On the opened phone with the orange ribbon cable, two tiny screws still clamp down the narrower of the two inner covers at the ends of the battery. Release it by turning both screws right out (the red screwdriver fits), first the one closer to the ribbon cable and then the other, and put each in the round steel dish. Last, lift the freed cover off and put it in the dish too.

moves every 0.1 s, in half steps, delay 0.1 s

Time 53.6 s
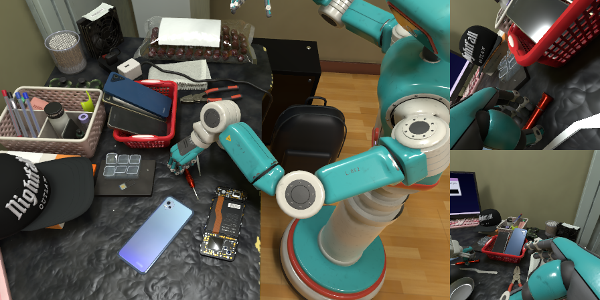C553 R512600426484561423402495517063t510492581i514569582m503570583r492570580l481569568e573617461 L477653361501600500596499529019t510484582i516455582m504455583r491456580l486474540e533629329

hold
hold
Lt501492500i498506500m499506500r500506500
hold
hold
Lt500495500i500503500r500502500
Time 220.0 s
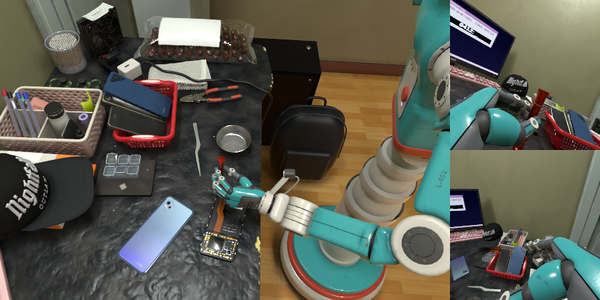C553 R512570426484561423402495517063t510492581i514569582m503570583r492570580l481569568e576584460 L498632344440502580578527557006t513475581i513458584m502460583r492461580l486474540e574616303

L505500504500464500500
L505500504500466500500
L505500504500466500500
L505500504498466499500
L503500503500464500500
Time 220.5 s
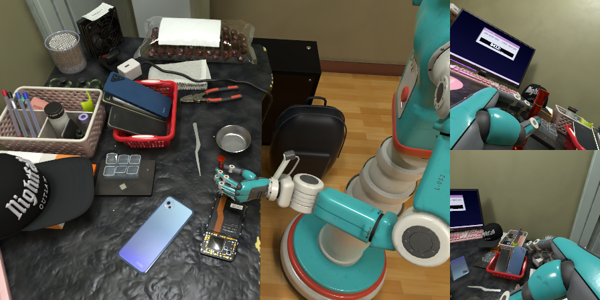C553 R512570426484561423402495517063t510492581i514569582m503570583r492570580l481569568e576584460 L498632344416502555553527580006t513475581i513458584m502460583r492461580l486474540e578625311

L503500503501464498500
L503500503501466498500
L503500503500466500500
L503500503500464500500
L503500503500464500500
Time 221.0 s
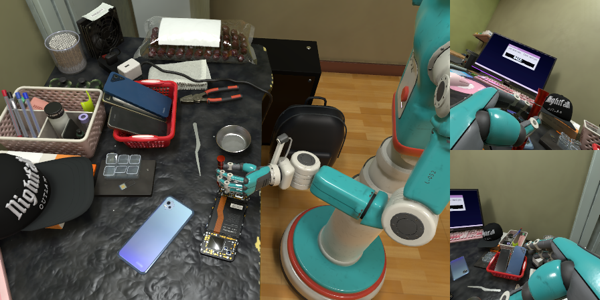C553 R512570426484561423402495517063t510492581i514569582m503570583r492570580l481569568e576584460 L498632345403502526525527593006t513475581i513458584m502460583r492461580l486474540e579631323

L503500503500466500500
L501500503500466500500
L501500503500466500500
L501500503500466500500e471500542
L501500503501466498500e464496533
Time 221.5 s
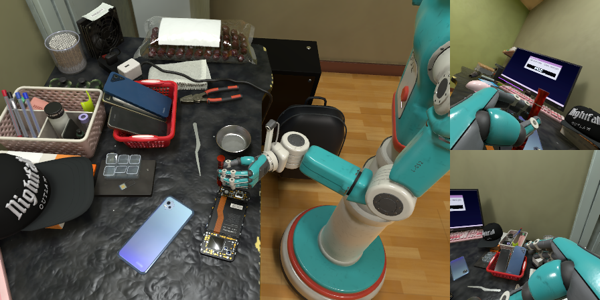C553 R512570426484561423402495517063t510492581i514569582m503570583r492570580l481569568e576584460 L498632345400502495496527596006t513475581i513458584m502460583r492461580l486474540e575633336

L499500502501464498500e460492532
L499500502500468500500
L500500500500480500500
L503500499
hold
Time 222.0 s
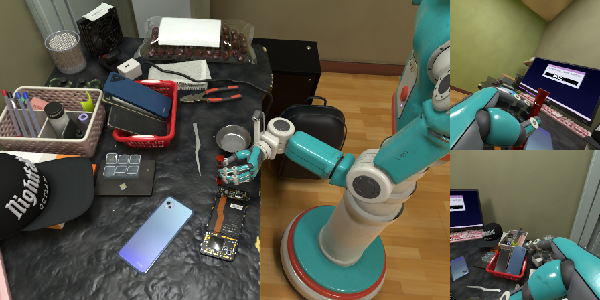C553 R512570427484561423402495517063t510492581i514569582m503570583r492570580l481569568e576584460 L497632345403503477478527594006t513475581i513458584m502460583r492461580l486474540e569632342

Le491496496
hold
hold
L501492496
L501484496500502500500
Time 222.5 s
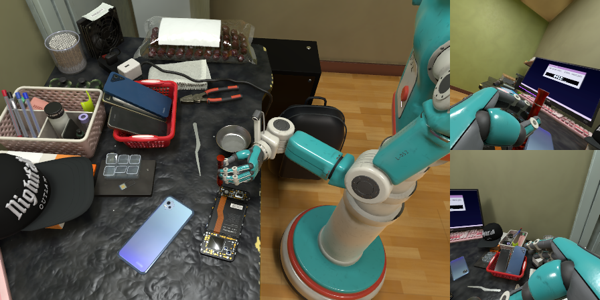C553 R512570426484561423402495517063t510492581i514569582m503570583r492570580l481569568e576584460 L497631345403503477478527594006t512475581i513458584m502460583r492461580l486474540e569632341

L501484496500512500500e500500478
L503486497500526500500
L507490494501544503500
L508494490501560503500
L506498489500572500500
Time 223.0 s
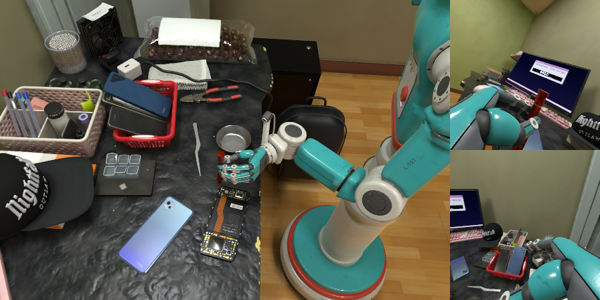C553 R512570426484561423402495517063t510492581i514569582m503570583r492570580l481569568e576584460 L498629345401502514514527595006t512475581i513458584m502460583r492461580l486474540e574631327

L504500489500576500500
L504500491500578500500e501440397
L502498490499580502500
L499498491499580502500
L499502491500580500500
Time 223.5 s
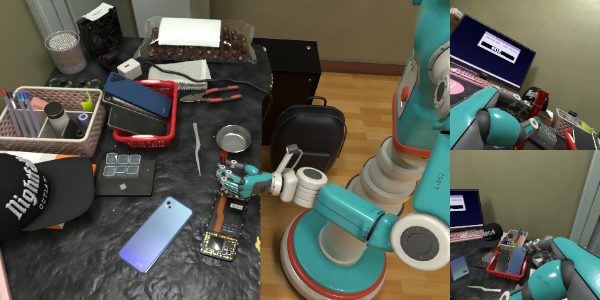C553 R512570426484561423402495517063t510492581i514569582m503570583r492570580l481569568e576584460 L499629344430501572569528567006t512475581i513458584m502460583r492461580l486474540e574616302

L498502493501576498500
L498502493501570498500
L500502496500556500500
L501502498501542498500
L502500501501524498500
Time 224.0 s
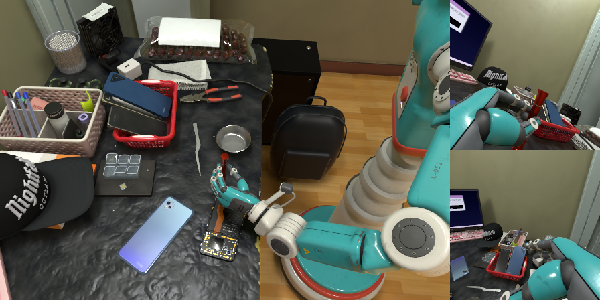C553 R512570426484561423402495517063t510492581i514569582m503570583r492570580l481569568e576584460 L499630343481502598595527517006t512475581i513458584m502460583r492461580l486474540e563606299

hold
hold
hold
L497502501
L494504500
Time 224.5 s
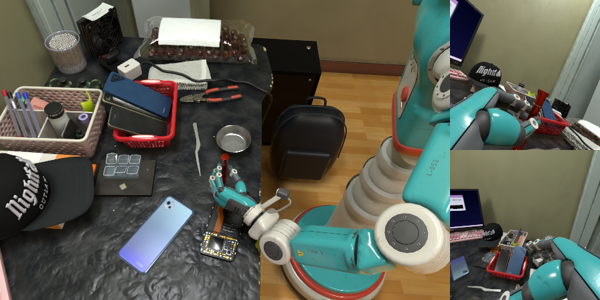C553 R512570426484561423402495517063t510492581i514569582m503570583r492570580l481569568e576584460 L498631343483502599595527516006t512475581i513458584m502460583r492461580l486474540e562606300

L496504500
L500504500
L502504501
L502504501
hold
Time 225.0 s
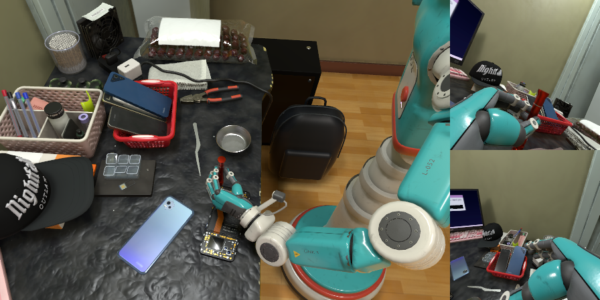C553 R512570426484561423402495517063t510492581i514569582m503570583r492570580l481569568e576584460 L497632343483502599595527516006t513475581i513458584m502460583r492461580l486474540e561607302

hold
L504496501
L504492501
L503494499
L503500499
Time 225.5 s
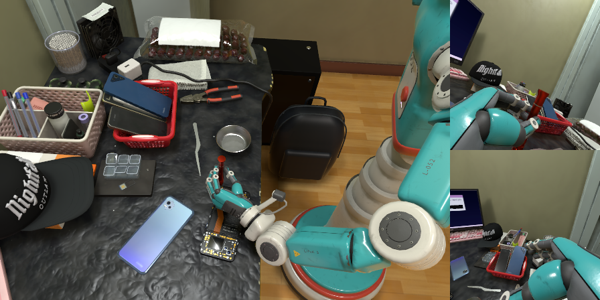C553 R512570426484561423402495517063t510492581i514569582m503570583r492570580l481569568e576584460 L497632343483502599595527516006t512475581i513458584m502460583r492461580l486474540e562607301

L504504500
L504506501
hold
L504502501498500499500
hold
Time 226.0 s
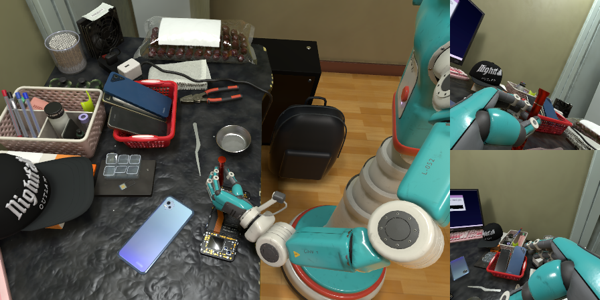C553 R512570426484561423402495517063t510492581i514569582m503570583r492570580l481569568e576584460 L498632343483502599595527516006t513475581i514458584m503460583r492461580l486474540e561608302

L503502499
L503502499500498500500
L504500500500486500500
L504500501501472498500
L506500502499466497500
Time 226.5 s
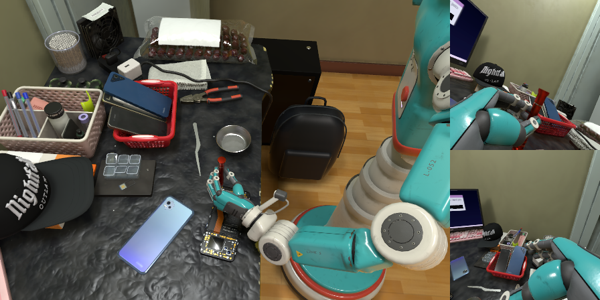C553 R512570426484561423402495517063t510492581i514569582m503570583r492570580l481569568e576584460 L497632343470502595592526528006t513474581i513458584m503460583r492461580l486474540e564608301

L507500503498466499500
L507500503500464500500
L506500502500464500500
L505500504501464498500e527532514
L505500504500466500500
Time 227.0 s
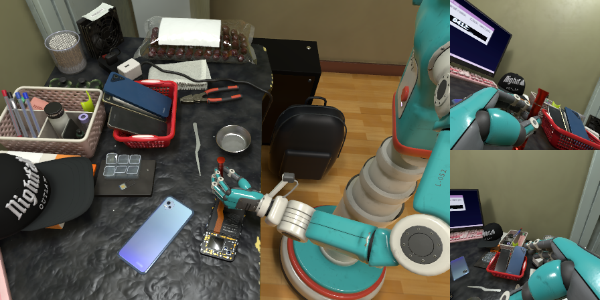C553 R512570426484561423402495517063t510492581i514569582m503570583r492570580l481569568e576584460 L498632343444502583580526553006t513474581i513458584m502460583r492462580l486474540e572614302

L505500504498466499500
L505500504500464500500
L505500504500464500500
L505502504500464500500
L505500504500464500500
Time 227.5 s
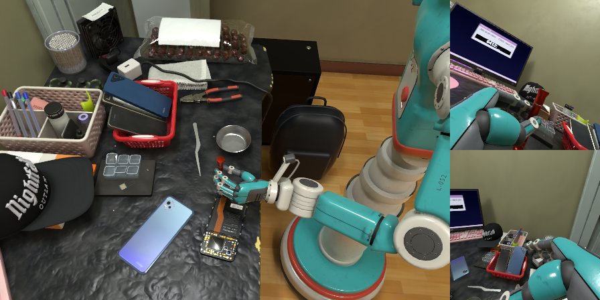C553 R512570426484561423402495517063t510492581i514569582m503570583r492570580l481569568e576584460 L498632344421502561560526576006t513474581i513458584m502460583r492462580l486474540e578624310

L502500505501464498500
L502500505501464498500
L505500504500466500500
L505500504500466500500
L502500505500464500500
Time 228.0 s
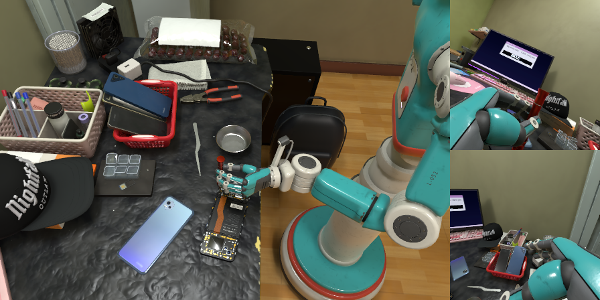C553 R512570426484561423402495517063t510492581i514569582m503570583r492570580l481569568e576584460 L498632344406502533533526591006t513474581i513458584m502460583r492462580l486474540e580631321

L500500504500464500500
L501500503500464500500
L501500503500464500500
L501500503501466498500e472502541
L500500504501466498500e464496533
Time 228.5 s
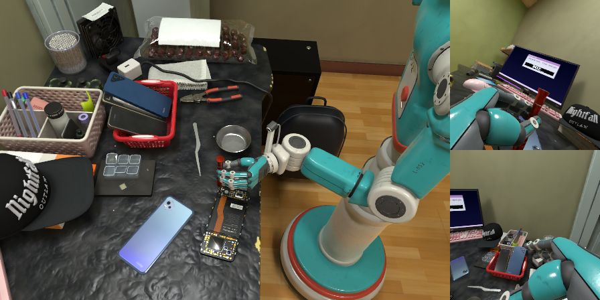C553 R512570426484561423402495517063t510492581i514569582m503570583r492570580l481569568e576584460 L497632345400503502502526597006t513474581i513458584m502460583r492462580l486474540e576633334

L501500503500464500500e461494534
L499502502500464500500
L499502502500466500500e465490540
L502500501500480500500
L503500499500492500500
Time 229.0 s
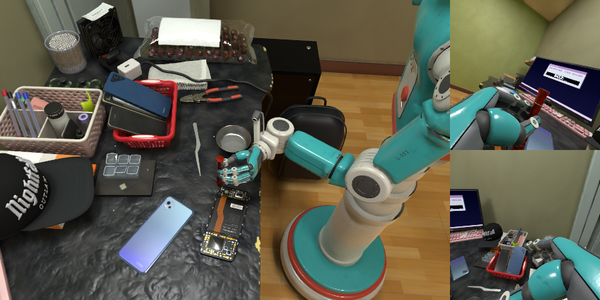C553 R512570427484561422402495517063t510492581i514569582m503570583r492570580l481569568e576584460 L497632345404502474475526593006t513474581i513457584m503460583r492462580l486474540e568632342

hold
hold
L501494498
L501486498500502500500
L503484499500514500500e503500475
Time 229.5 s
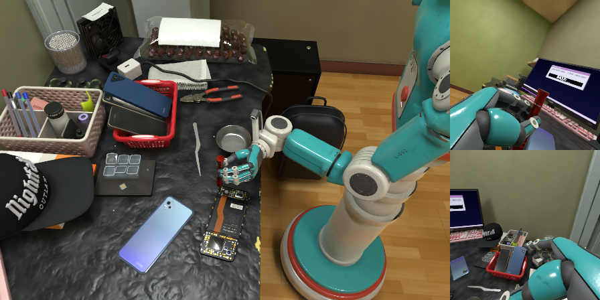C553 R512570426484561423402495517063t510492581i514569582m503570583r492570580l481569568e576584460 L497631345404503473475526593006t513474581i513458584m502460583r492462580l486474540e568632342

L505488498500530500500e513502454
L505492491500548500500e527500429
L504494489502566501500e531490407
L502496488500578500500e527474390
L502498488500584500500e514454383
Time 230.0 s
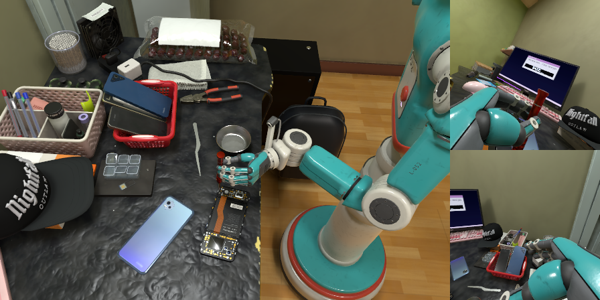C553 R512570426484561423402495517063t510492581i514569582m503570583r492570580l481569568e576584460 L498629345404503529529526592006t513474581i513458584m502460583r492462580l486474540e575630321

L501498487499586502500
L500498489499588502500
L497500490500584500500
L497502492501580498500
L495502492500578500500
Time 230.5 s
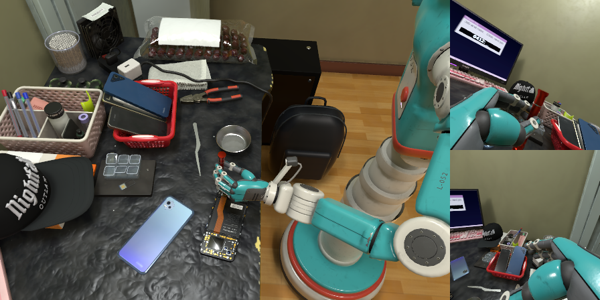C553 R512570426484561423402495517063t510492581i514569582m503570583r492570580l481569568e576584460 L498630344446502584581527552006t513474581i513458584m502460583r492462580l486474540e571612300

L493502491500578500500
L496502494501566498500
L500504500499550497500
L503506503499530497500
L503506503
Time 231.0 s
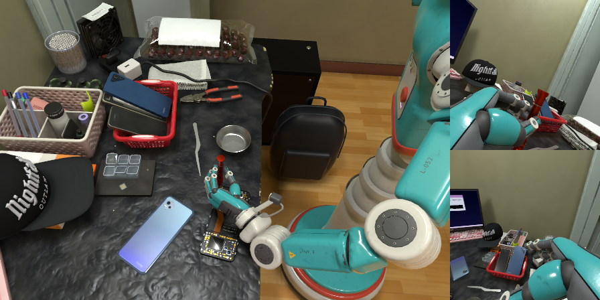C553 R512570426484561423402495517063t510492581i514569582m503570583r492570580l481569568e576584460 L497631343494503600596526505006t513474581i513458584m502460583r492462580l486474540e559606302

L504506501
L504506501
hold
hold
L506500502499486502500
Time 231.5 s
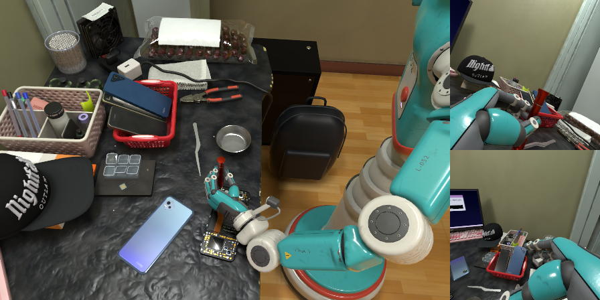C553 R512570426484561423402495517063t510492581i514569582m503570583r492570580l481569568e576584460 L497632343494503600596526505006t513474581i513458584m502460583r492462580l486474540e558607303

L507500503499470502500
L509500504499462502500
L509500504500462500500
L507500503500462500500
L505500504500462500500
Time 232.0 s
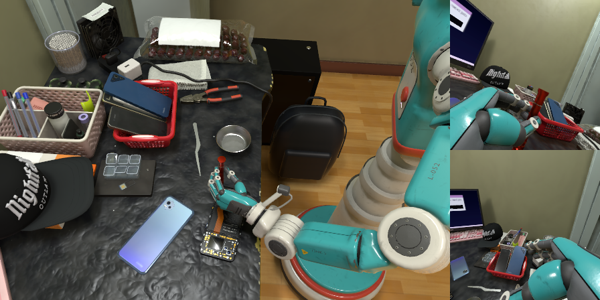C553 R512570426484561423402495517063t510492581i514569582m503570583r492570580l481569568e576584460 L498632343465503594590527533006t513474581i513458584m502460583r492462580l486474540e566609300

L507500505500462500500e529528509
L507500505501462498500e531532514
L507500505501462498500e532538523
L507500505500462500500e532542529
L505500504498462499500
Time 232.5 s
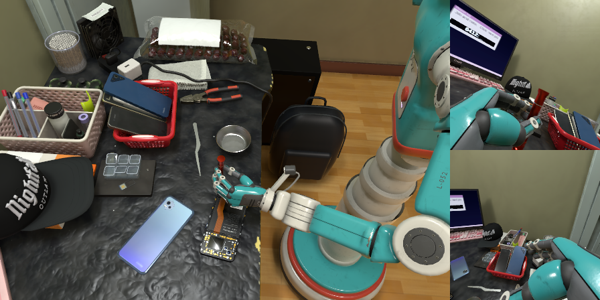C553 R512570426484561423402495517063t510492581i514569582m503570583r492570580l481569568e576584460 L498632344433503574572527564006t513474581i513458584m502460583r492462580l486474540e575618304

L505500504498462499500
L505502504500462500500
L505500504500462500500
L503500503501462498500
L502500505501462498500
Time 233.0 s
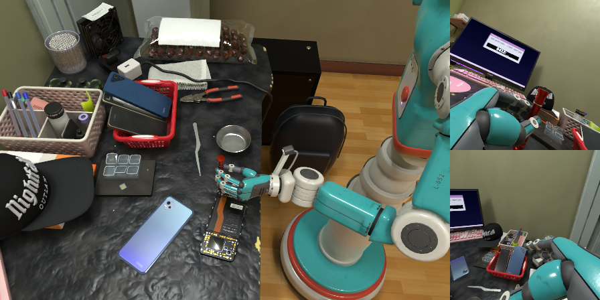C553 R512570426484561423402495517063t510492581i514569582m503570583r492570580l481569568e576584460 L498632344412503547546527585006t513474581i513457584m502460583r492462580l486474540e580627315

L504500506501462498500
L505500504500462500500
L503500503500462500500
L500500504500462500500
L500500504500462500500e479510554
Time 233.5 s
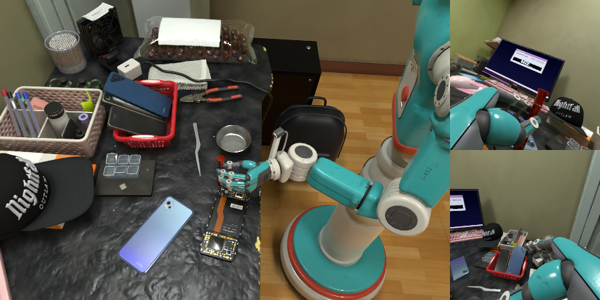C553 R512570426484561423402495517063t510492581i514569582m503570583r492570580l481569568e576584460 L497632345401503514514528595006t513474581i513457584m502460583r492462580l486474540e579633329

L503500503502462501500e472504545
L501500503503462499500e465500540
L501500503501462498500e462496539
L499500502500462500500
L499500502500466500500e465488542
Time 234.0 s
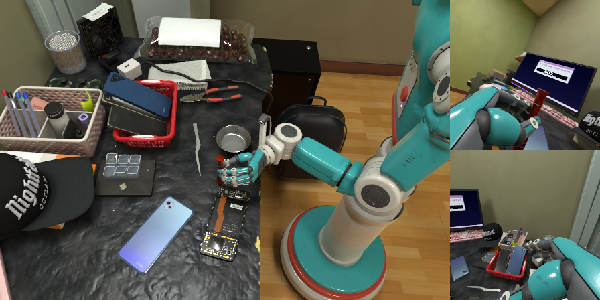C553 R512570426484561423402495517063t510492581i514569582m503570583r492570580l481569568e576584460 L497633345402503483484527595006t513474581i513458584m502460583r492462580l486474540e571633340

L502500501500478500500
hold
hold
hold
L500492496501500498500
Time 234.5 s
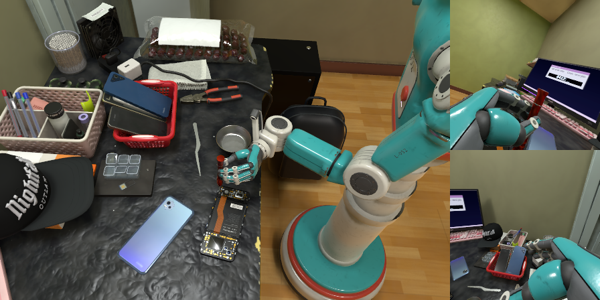C553 R512570426483561423402495517063t510492581i514569582m503570583r492570580l481569568e576584460 L497633345404503473475527593006t513474581i513457584m502460583r492462580l486474540e568632343

L500484496501502496500e493498491
L501484496501514498500e500500477
L503488497500528500500e513504460
L505492493500546500500
L504496491500564500500
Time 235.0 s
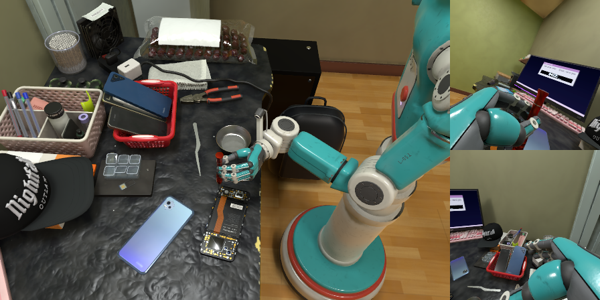C553 R512570426484561423402495517063t510492581i514569582m503570583r492570580l481569568e576584460 L497630345400505492494527596006t513474581i513458584m502460583r492462580l486474540e572632334

L504498489500576500500
L502498490500582500500
L502498490499584502500
L500498489499584502500
L497498490500582500500e472426427
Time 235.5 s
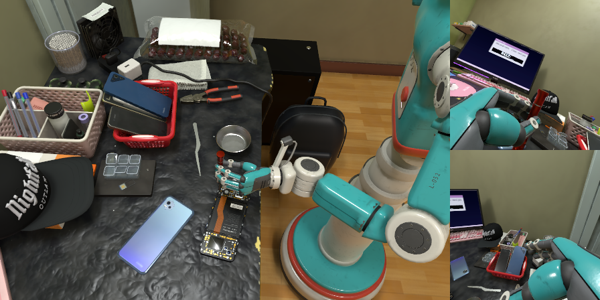C553 R512570426484561423402495517063t510492581i514569582m503570583r492570580l481569568e576584460 L498629344422504562560528575006t513474581i513458584m502460583r492462580l486474540e576621306

L496500494500578500500e455428449
L496502494500576500500
L497502492501574498500
L498504493499564497500
L501504498499550497500
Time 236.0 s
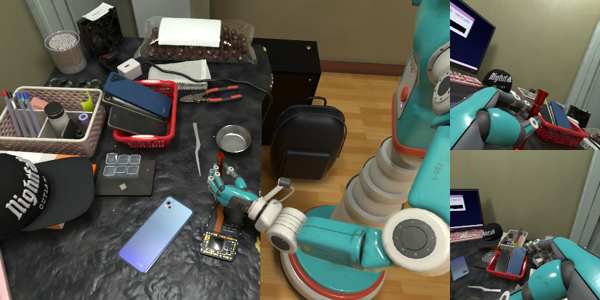C553 R512570426484561423402495517063t510492581i514569582m503570583r492570580l481569568e576584460 L497631343481506598594528517006t513474581i513458584m502460583r492462580l486474540e563606300

L501504503501530498500
L503506503
L506506502
L504506501500500500500
hold
